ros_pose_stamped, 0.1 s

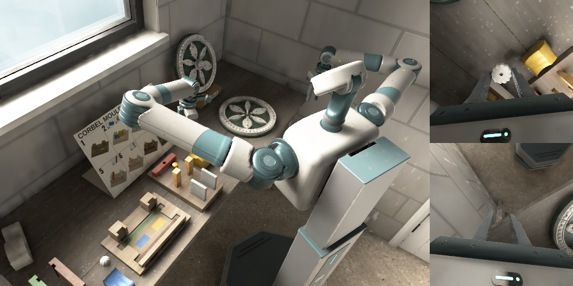R 485 -482 88, 0 0 -100, 30 96 0, 41. L 567 222 80, 0 0 -100, -97 23 0, 56. Base. Camera -373 756 1116, 57 -42 -71, -53 -84 7
right_pose: {position: {x: 0.4849, y: -0.4824, z: 0.0876}, orientation: {x: 0.149, y: 0.989, z: 0.001, w: 0.001}}
right_gripper: {position: 0.0414}
left_pose: {position: {x: 0.5667, y: 0.2224, z: 0.0799}, orientation: {x: 0.622, y: -0.783, z: -0.001, w: 0.001}}
left_gripper: {position: 0.0560}
base: {forward: 0.0000, left: 0.0000, turn_left: 0.000}

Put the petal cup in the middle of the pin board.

right_pose: {position: {x: 0.4854, y: -0.4829, z: 0.0872}, orientation: {x: 0.149, y: 0.989, z: 0.001, w: 0.001}}
left_pose: {position: {x: 0.5882, y: 0.1477, z: 0.0972}, orientation: {x: 0.633, y: -0.774, z: 0.000, w: 0.000}}
left_gripper: {position: 0.0460}
